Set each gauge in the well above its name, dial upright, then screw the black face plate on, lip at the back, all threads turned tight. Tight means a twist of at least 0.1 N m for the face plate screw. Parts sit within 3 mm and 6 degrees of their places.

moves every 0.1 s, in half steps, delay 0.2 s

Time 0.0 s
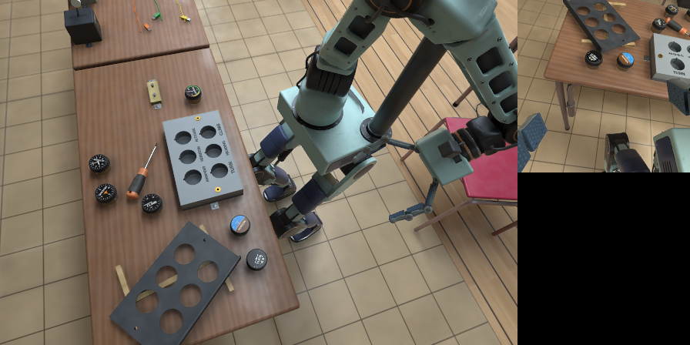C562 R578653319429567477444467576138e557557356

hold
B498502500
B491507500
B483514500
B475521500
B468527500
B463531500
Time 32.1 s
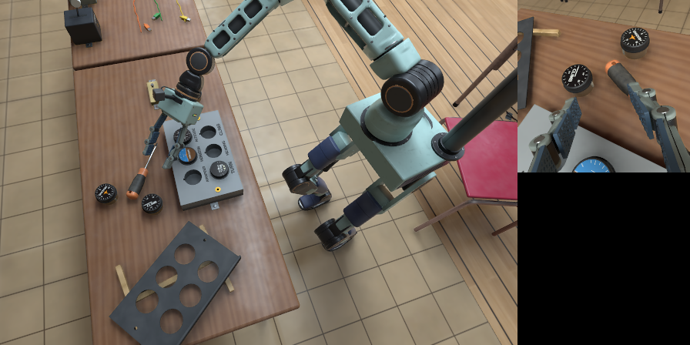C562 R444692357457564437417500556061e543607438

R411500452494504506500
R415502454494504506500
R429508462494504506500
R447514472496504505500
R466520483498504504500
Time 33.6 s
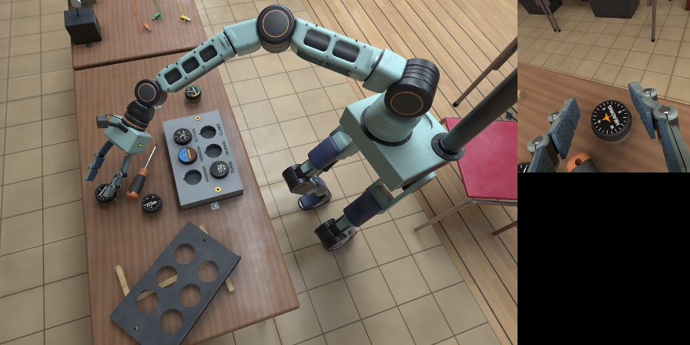C562 R410699338450556434420500561068e523630414

R500524500
R498520501
R500512500
hold
R500500500
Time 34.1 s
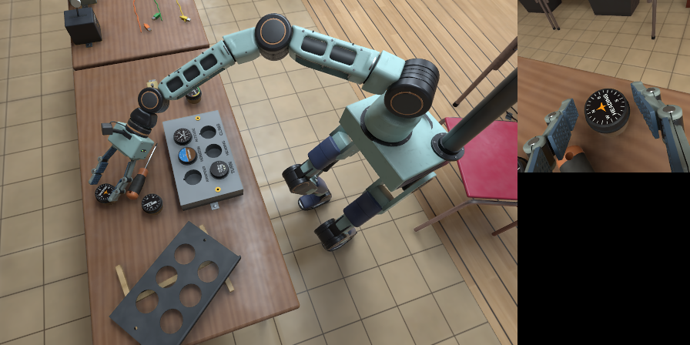C562 R410706338449555434421500561069e522636414

hold
R500500500500500500460
R500500500500500500460
R500500500500500500460
R500500500500500500460
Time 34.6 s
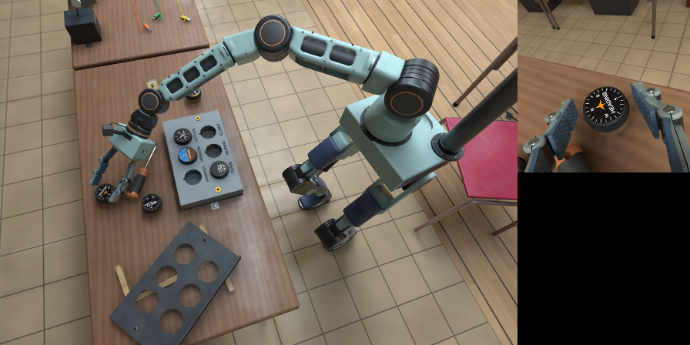C562 R410706338449556434421500561069e522636414

R500500500500500500490
R500500500500500500490
R500500500500500500490
hold
hold
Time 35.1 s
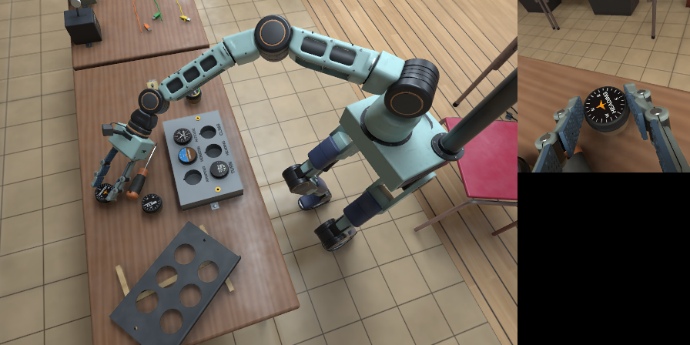C562 R410706338449555434421500561052e522636414

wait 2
R500486500500504500500
R500470500500508500500
R500462500500516500500
R500464500500522500500
R505462504500528500500
R513458506500534500500
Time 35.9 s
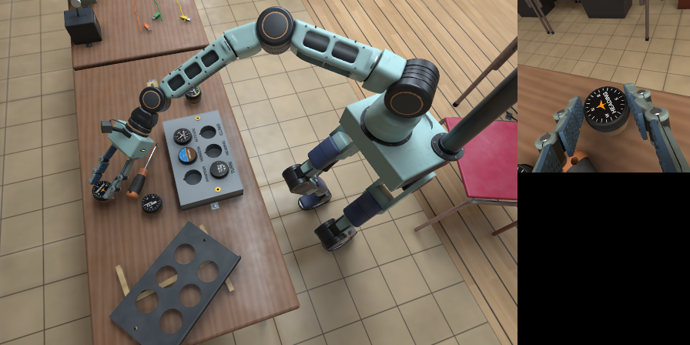C562 R410701338445555437425500566052e523629415

R524462511500536500500
R530468514502536499500
R537474517501538497500
R541480519499538498500
R543486520500538500500e526426425
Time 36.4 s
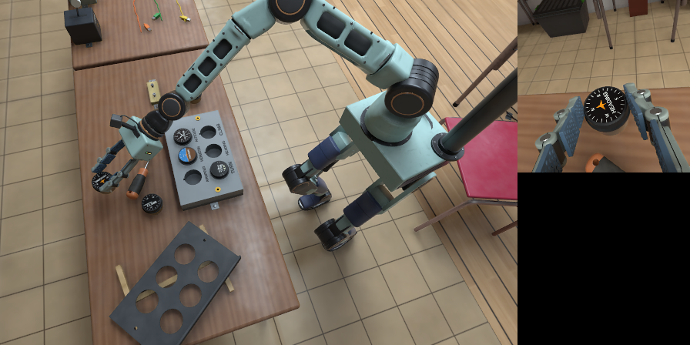C562 R414691340428555457449500586052e528604408

R542490518502538499500e526436420
R544492517502538499500e525448423
R545496519502538499500e522460430
R544496517502536499500e519470436
R544498517501536497500e516478443
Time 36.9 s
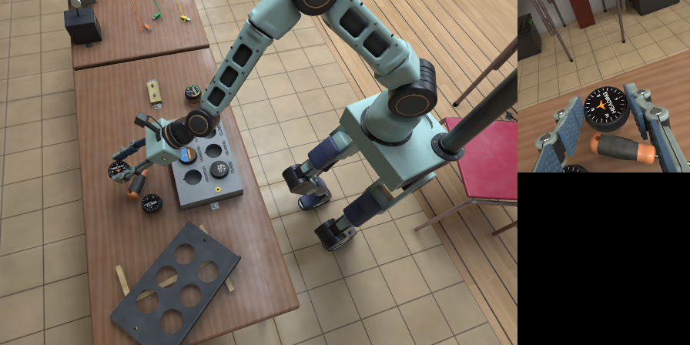C562 R426687345418555485482501598052e535585390

R546502516499538498500e513486449
R546502516500538500500
R546502516502536499500
R546502516501536497500
R545502515499538498500
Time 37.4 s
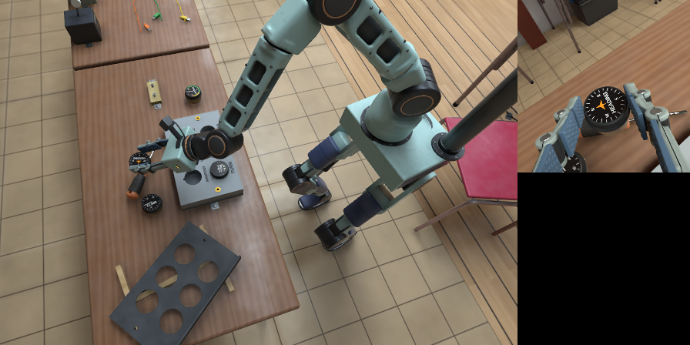C562 R439686351418555514518501598052e540579376

R545502515500538500500
R546504514500536500500
R546504514499536498500
R545502515499536498500
R545502515500538500500
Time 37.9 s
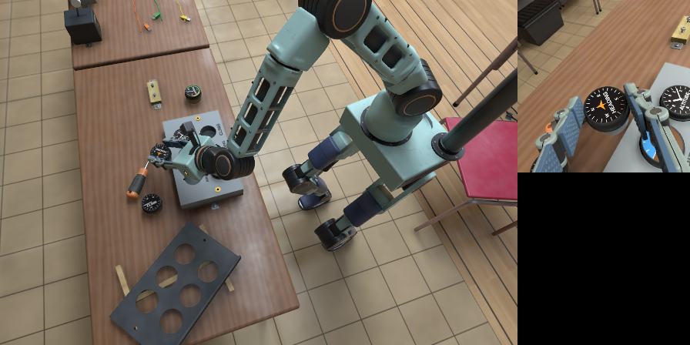C562 R452687357428555542551501586052e541579368

R546502516500538500500
R546502516500538500500
R547502518500536500500
R547502518502536499500
R545504519500538500500
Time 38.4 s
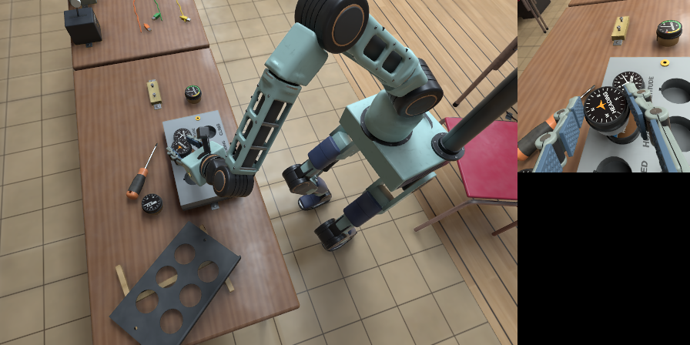C562 R464687362448556564578501563052e539582363

R544506517500538500500
R544508517500536500500
R540510515500532500500e484522501
R532514513500528500500
R522516510500522500500
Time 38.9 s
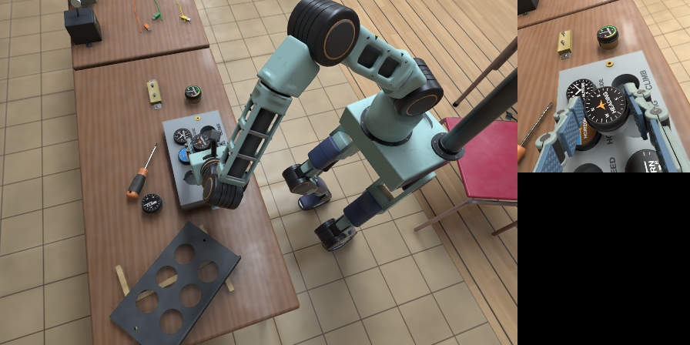C562 R477688367473556579595501532052e537587360

R513514506500516500500
R507514503500512500500
hold
R500502500
R500500500500500500500
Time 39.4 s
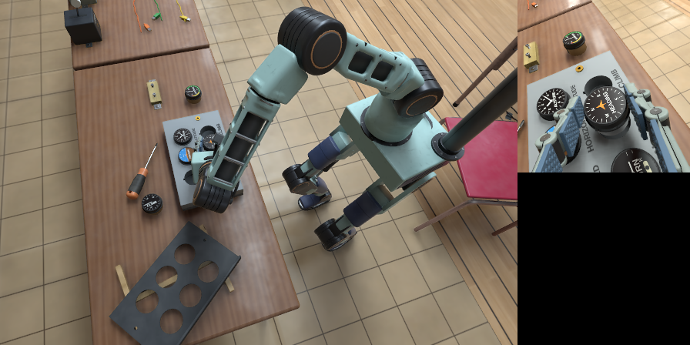C562 R483692370489556582599501513052e533592360

hold
hold
R500506500
R499512498
R499514498
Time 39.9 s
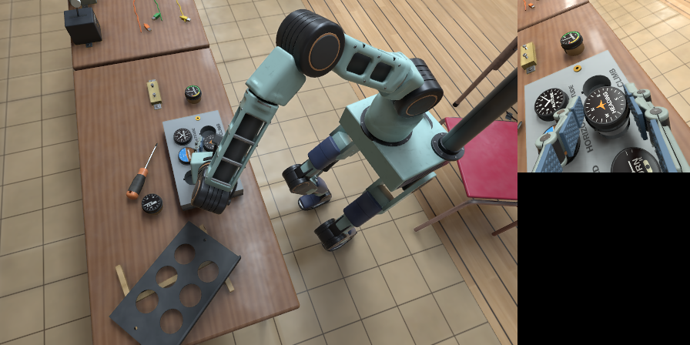C562 R483692370490556582599501512052e533593360

R500514500
R500520500
R500526500
R500528500
R500524500
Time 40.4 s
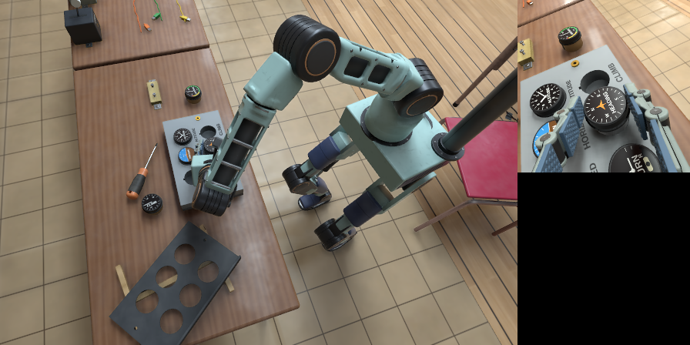C562 R483697370490556582599501512052e532595359

R500516500
hold
hold
R500504500500500500510
hold
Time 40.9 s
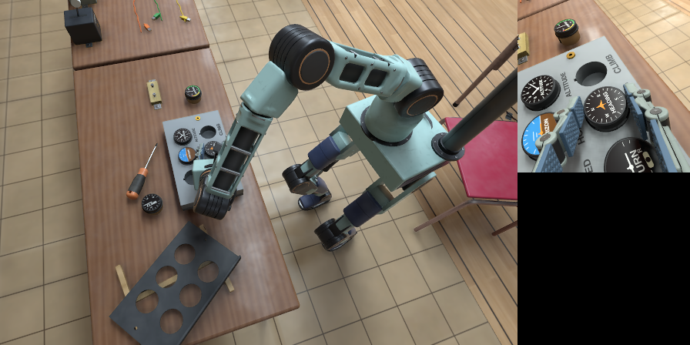C562 R483701370490555583599500512052e530599358

hold
hold
hold
hold
R499482498500498500500
R497464495497494499500
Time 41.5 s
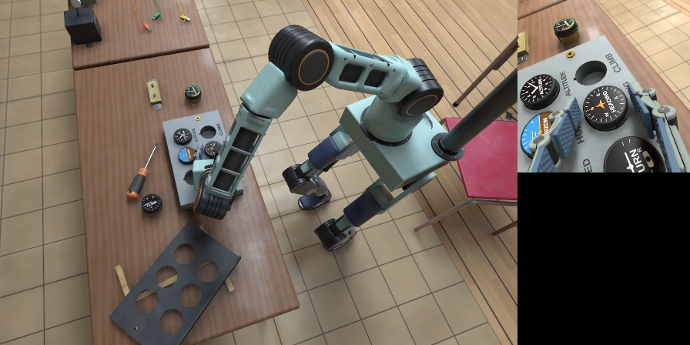C562 R483702370490555583599500512062e530599358

R489462486497486499500
R476474477497476499500
R462484462497470499500
R455490455497466499500
R451496448496462498500e506492499
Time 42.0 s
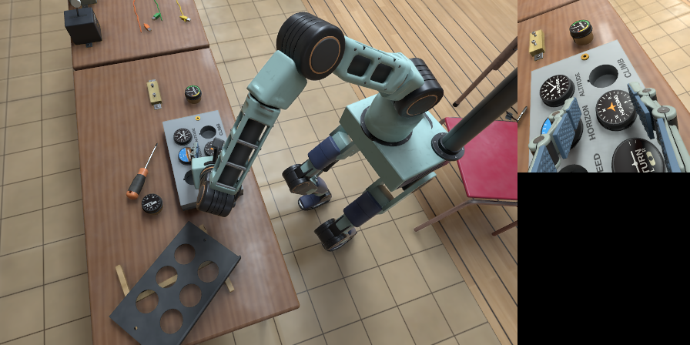C562 R480695367481557580597500523062e534592358

R450498446494460499500e504492502
R451500448494462499500
R451500448496462498500
R451500448496462498500
R453500447496462498500
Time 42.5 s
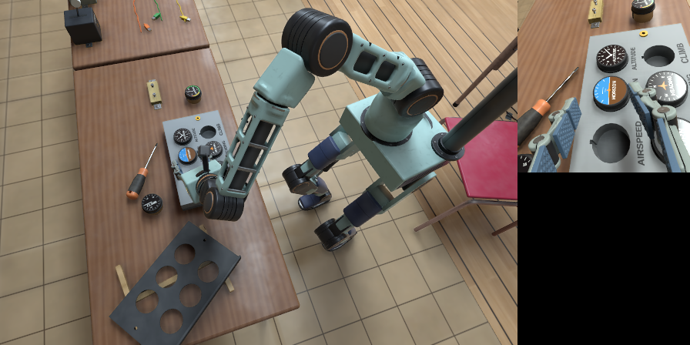C562 R467694353456560567584500555062e535590358

R453500447495460496500
R451500448495460496500
R453502451496462498500
R456504452496466498500
R463508460498470497500
